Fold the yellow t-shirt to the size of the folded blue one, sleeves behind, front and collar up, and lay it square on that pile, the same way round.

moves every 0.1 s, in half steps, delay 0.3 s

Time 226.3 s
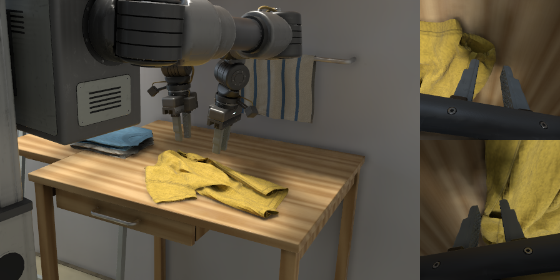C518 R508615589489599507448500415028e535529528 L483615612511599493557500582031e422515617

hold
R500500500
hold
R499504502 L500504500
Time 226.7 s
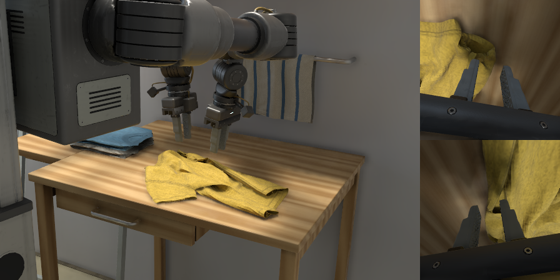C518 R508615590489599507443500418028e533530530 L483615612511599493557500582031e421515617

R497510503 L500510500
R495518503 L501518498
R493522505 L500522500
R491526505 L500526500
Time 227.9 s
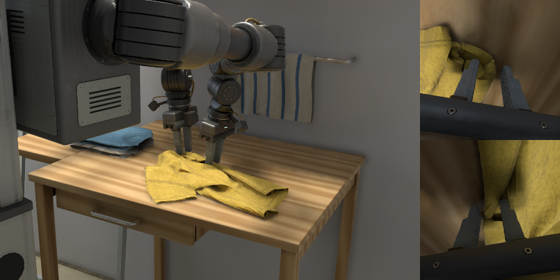C518 R504626593489599507443500418028e528537532 L484626612512599492557500582031e423523616

R500500500
hold
R500500500502500501497 L500500500500500500494
hold
R500500500500500500500
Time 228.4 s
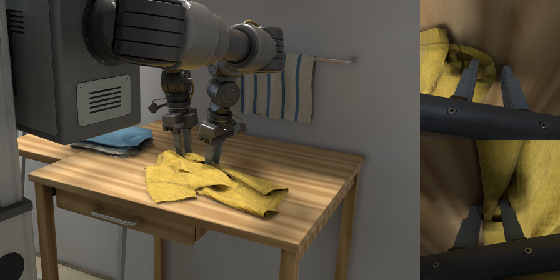C518 R504627593489599508443500418028e527538533 L484627612512599492557500582031e423525616

hold
hold
R500500500
hold
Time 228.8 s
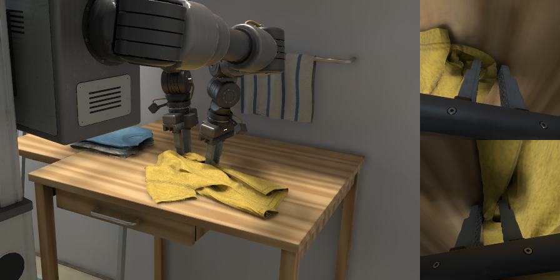C518 R504627593488599508443500418025e528538532 L484627612512599492557500582025e423525616

L500500500
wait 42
R500500500500500500495 L500500500500500500494
L500502500
hold
hold
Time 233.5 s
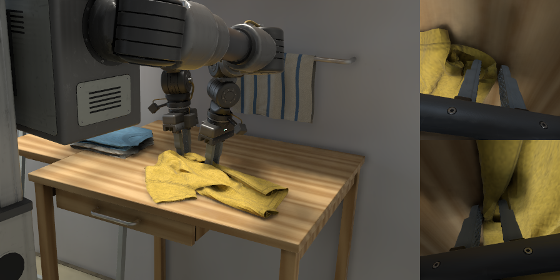C518 R504627593488599508443500418025e527538533 L484627612512599492557500582025e423525616

R500500500500500500495 L500500500500500500496
hold
hold
hold
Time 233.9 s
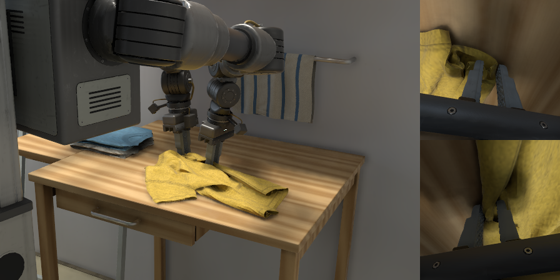C518 R504628593488599508443500418020e527538533 L484627612512599492557500582019e423525616

R500500500500500500496 L500500500502500501496
hold
L500500500500500500500
hold
R502500501500500500497 L500500500500500500497
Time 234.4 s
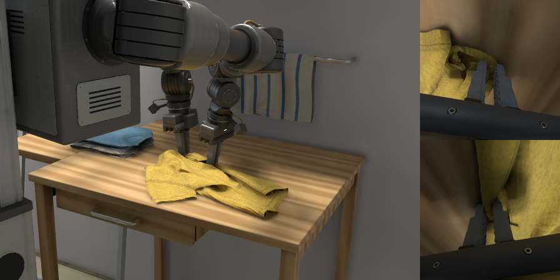C518 R504628593488599508443500418011e527538533 L484627612511599492557500582012e424525616

L500500500500500500505
hold
hold
R499500502500500500497 L500500500500500500504
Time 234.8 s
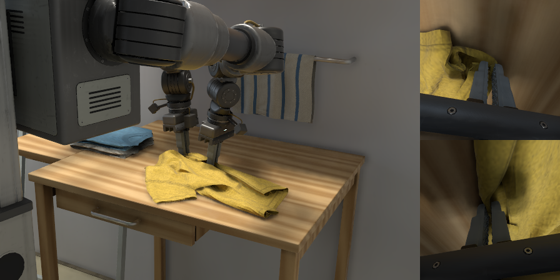C518 R504628593488599508443500418007e527538533 L484627612511599492557500582008e424525616

hold
L500500500500500500508
hold
hold
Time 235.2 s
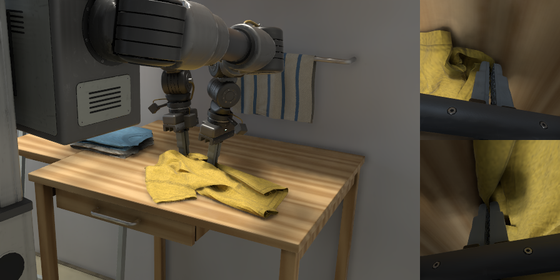C518 R504628593488599508443500418003e527538533 L484627612511599492557500582005e423525616

R500500500500500500509
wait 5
R502496501 L500496503e504490498
R503490505 L503492505
R506486508 L505486507
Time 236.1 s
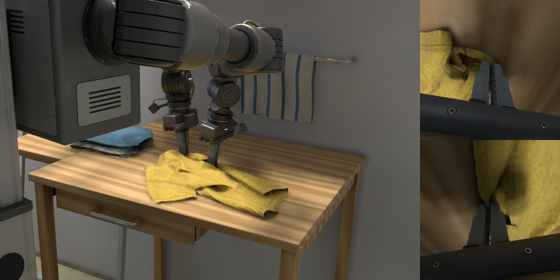C518 R504627593488599508443500418004e527538533 L484627612511599492557500582005e423525616

R506484508 L505484507
R507478511 L506478508
R507478511 L506478508
R507480511 L506478508
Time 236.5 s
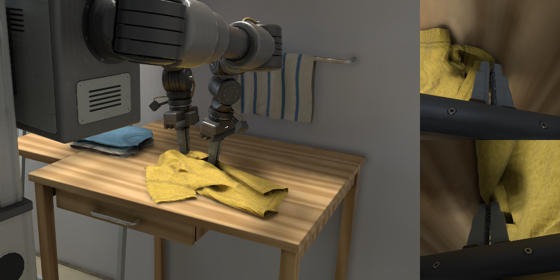C518 R505626594488599508443500418004e526537533 L484625613511599492557500582005e424523615

R508482509 L505482509
R506484508 L505484507
R505486507 L503488505
R502492504 L502492501
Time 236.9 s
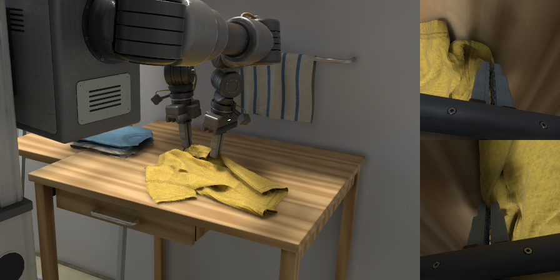C518 R506621597488599508443500418004e526534535 L486621615512599492557500582005e424520615

hold
hold
hold
hold
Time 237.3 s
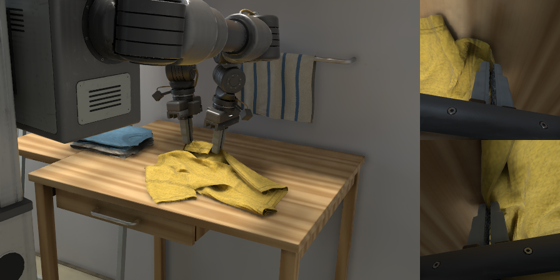C518 R507619598488599508443500418004e525532535 L486619616511599492557500582005e425519615

R502496501 L503498503
R503492503 L506494505
R505490504 L508490509
R506490505 L510488510
R508488506 L510488510
R509488505 L510488510
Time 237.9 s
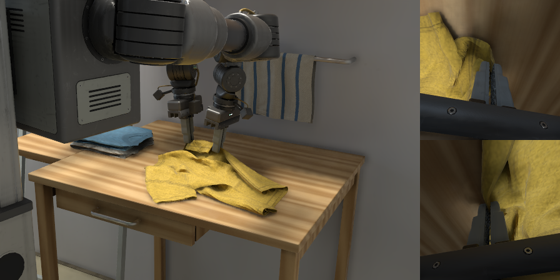C518 R508618598488599508443500418004e525532535 L487618617511599492557500582005e425518615

R507490503 L509490508
R505492504 L508492506
hold
R500498500
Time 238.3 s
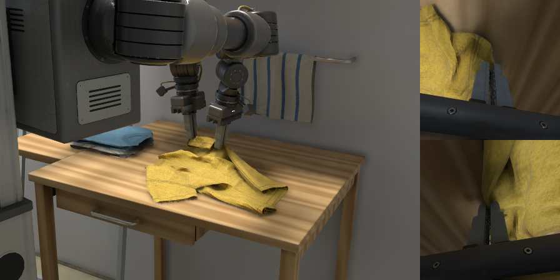C518 R509616599488599508443500418004e524530536 L489615619511599492557500582005e427517614

hold
hold
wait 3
R498498493503500497500 L495496493504500498500
R494494488507500495500 L493492487507500495500
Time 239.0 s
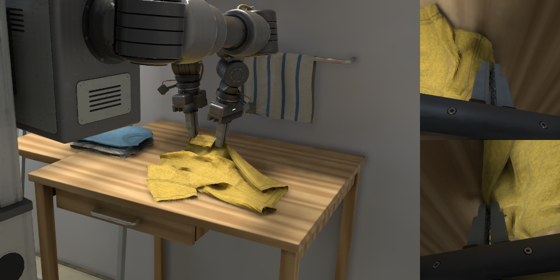C518 R510615600488599508443500418004e524529536 L490615619511599492557500582005e427517613

R493492487509500495500 L491490482508500494500
R491494485508500496500e528492481 L488490483507500495500
R490496484508500494500e528494481 L488492480509500495500
R488496483511500493500 L486494479511500493500
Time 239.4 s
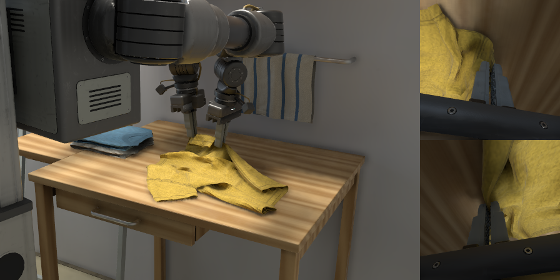C518 R509614598491599511443504418004e527529534 L489614618514599495557496582005e426516615

R488496480512500492500 L486496476512500492500e481490510
R488490483512500492500 L488492477512500492500e485482509
R486500479512500492500 L486500473512500492500e488492506
R486508476512500492500 L484508472512500492500
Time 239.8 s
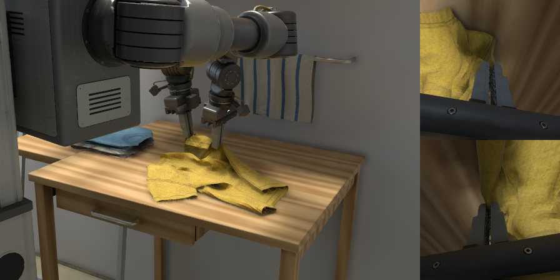C518 R507614595495598518443512419004e533529530 L486612613518598502556488582005e421514617

R488508477513498490500 L485508475513500490500
R488504480515498491500 L489504476513500490500
R488512477512500492500 L486512476512500492500
R489514478512500492500 L488514477512500492500
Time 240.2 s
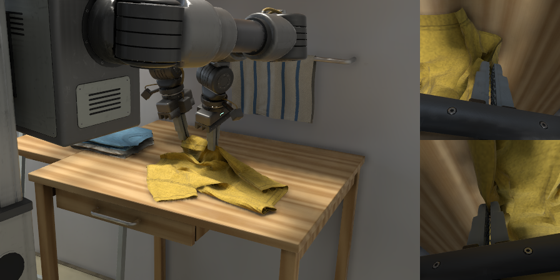C518 R504614590502596527445523420004e538530526 L484613608525596511555477580005e418513619

R490516481512500492500 L489518478512500492500
R491516482512500492500 L489518478512500492500
R493516484511500493500 L491518482511500493500
R494518488508500494500 L494518485509500495500
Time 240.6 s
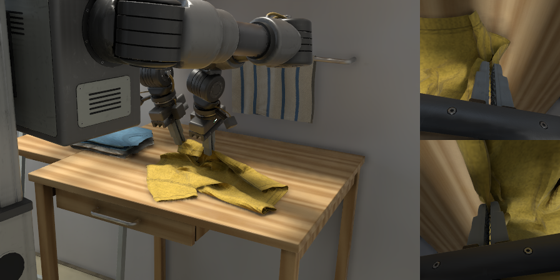C518 R502616586508593536447534423004e540533523 L481615603531593520553466577005e418514619

R496518489508500494500 L496518489508500496500
R493516489507500495500 L496516489507500495500
R496510492 L496510492
R497504497501500498500
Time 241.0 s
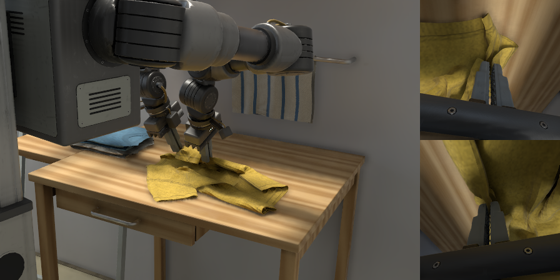C518 R500620583512590542449542425004e541536522 L479619600535590527552458574005e420518618

R500500500 L500500500
hold
hold
hold
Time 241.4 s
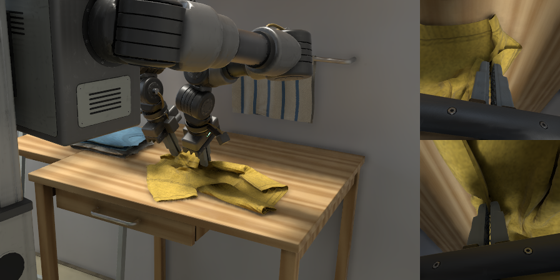C518 R500621582514588545450545427004e540539522 L479621598537588529551455573005e422521617

hold
R500502500503500500500 L497502497504500498500
R500506500504500498500 L495506493
R501508498504500498500 L495508491504500498500
R501506498504500498500 L495508491504500498500
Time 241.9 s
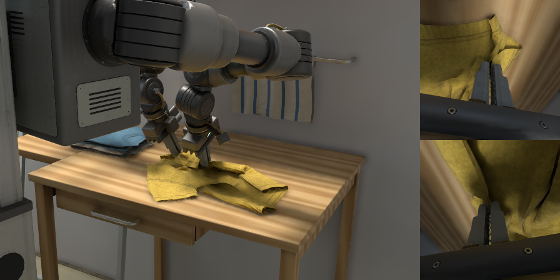C518 R500621582514588545450545427004e540539522 L479621599537588529551455573005e422521617

R501506498504500498500 L494508492505500497500
R498506499503500497510 L494506492503500497510e507504495
R498504499500500500505 L495504493498500499505e501498498
R497500497495500503511 L497500495495500503511
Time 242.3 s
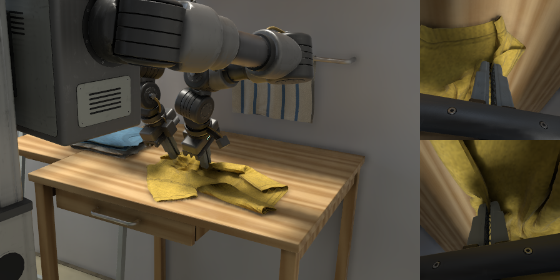C518 R500623582515587547450548428004e541540521 L478622597538587532550452572005e423522616

R498498496493500505500 L497500495493500505500
R497500495492500506514 L497500495492500506513
R497498495492500506500 L495498496492500506500
R497498495491500505500 L497498495492500506500
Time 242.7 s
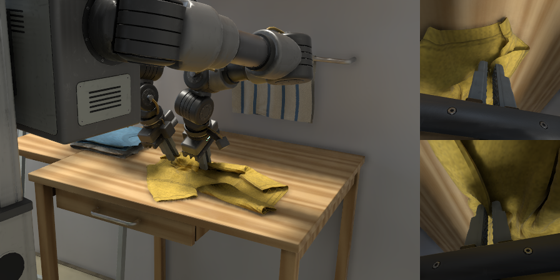C518 R500623581515587546450547427014e541540521 L477623595538587530550453573014e424522616

R495498493491500505500 L495498491489500507500
R493498489488500508500 L492498488488500508500
R492498488487500510500 L489498486488500508500
R493498489487500510500 L490500484488500508500
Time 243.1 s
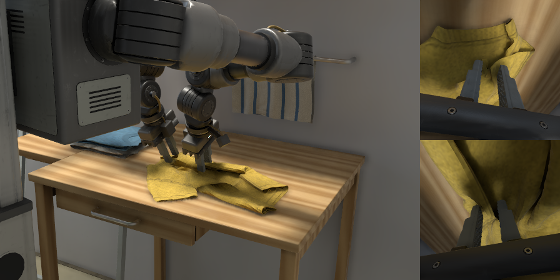C518 R499623580511591541448540425022e541540521 L476623594534591525552460575022e423521616

R492498488487500507500 L490500484485500509500
R492494488487500507500 L490496487485500509500
R493482489487500510500 L489484491487500510500
R496472486487500510500 L489472494487500510500
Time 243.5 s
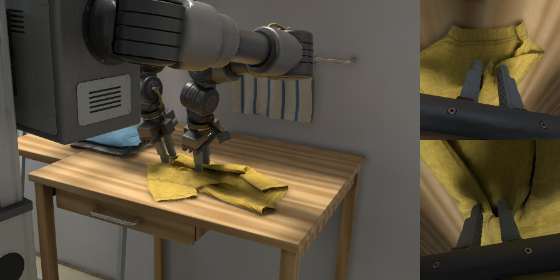C518 R497623578505595532446530421022e541538521 L474623591528594517554470578022e421520617

R497466485487500510500e506466502 L489466494487500510500
R497464485488500508503e505456504 L489464494488500508503e489466504
R496464486488500508500e503460503 L489464494488500508500
R496466486487500507500 L491466495488500508500
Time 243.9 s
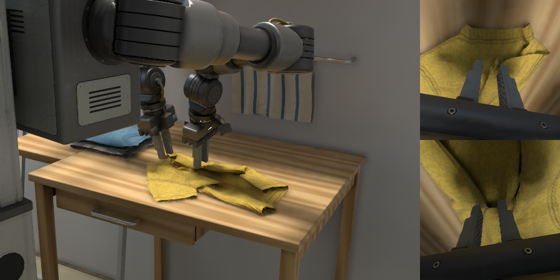C518 R496619575499597523444518419022e541536522 L472619589522597507556482581022e419518619

R498480490491500505500 L495480496491500505500
L498492499
hold
hold
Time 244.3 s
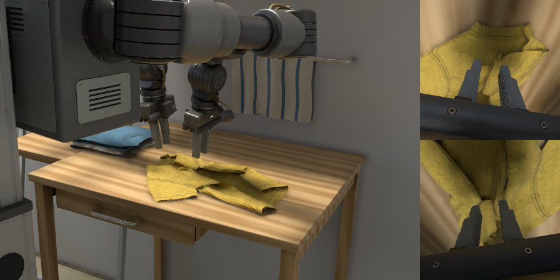C518 R495612572493599514443508418025e542528522 L470612588516599499557492582025e417511619

hold
hold
R493498484498492499500e500484503 L498500506503506500500
R486498470496482499500e499472504 L496500515504514498500
R482496462494478498500e496474505 L495496519504520498500
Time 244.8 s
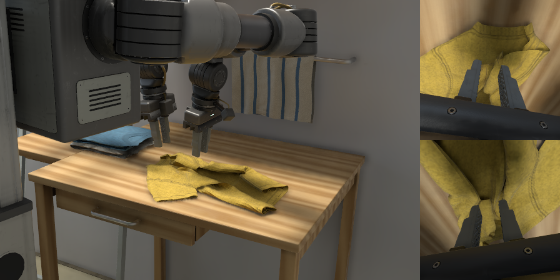C518 R495611572493599514443507418025e542527522 L470611588516599498557493582025e416510620

R479494462495478496503 L497494523505522497500
R480498461495480496500 L495498525505524497500
R482500459494480498504 L493500528505526497503
R483496463494478498500e494478508 L493496531507528495500
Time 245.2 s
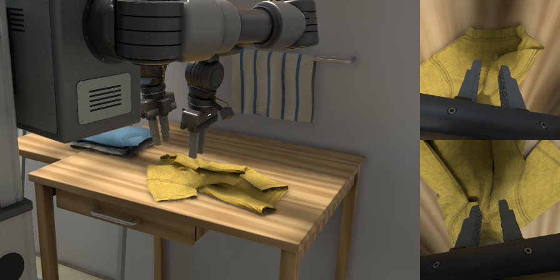C518 R492610566493599510454505412025e542523523 L469610591516599498565490575025e414510620

R481500464495478496500 L493494531508530496500
R479506465495480496500e486482514 L492492532508530496500
R479516465495480496500 L493494533507532495500
R481522466498480496500 L493496533507532495500
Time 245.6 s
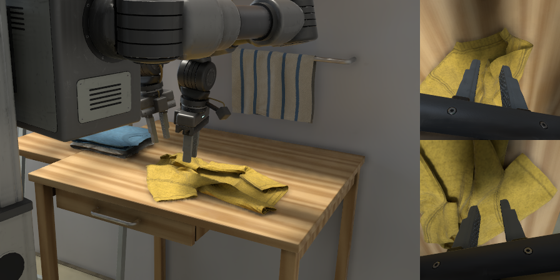C518 R489610558494600506468503405029e541521524 L468611597519598499578485561028e410509622

R481524466498480496500 L494496536509532495503
R481522466498480496500 L495496532509532495500
R480524468498480496503 L495494532507532495500
R478524467497480495500 L493494531505530497500
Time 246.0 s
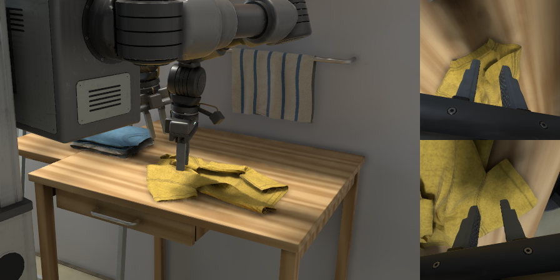C518 R484614551496600503483502402029e538520527 L466609604522598500589480540028e404507624

R481522469497482495500 L493496528505526497500e472510509
R486524479498488499500 L495498525508524496500e474512507
R493526489500496500500 L494498523505522497500e479504506
R498528493 L498496519505520497500e485496503
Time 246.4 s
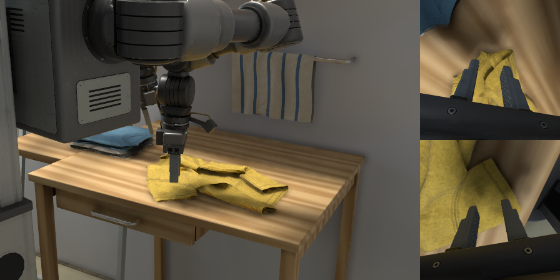C518 R480619544500600500497500400032e534524530 L465608611525597499595475518031e399506626

R498524496 L497496516504516498500
R497518495 L497502507503510500500
hold
L500500500
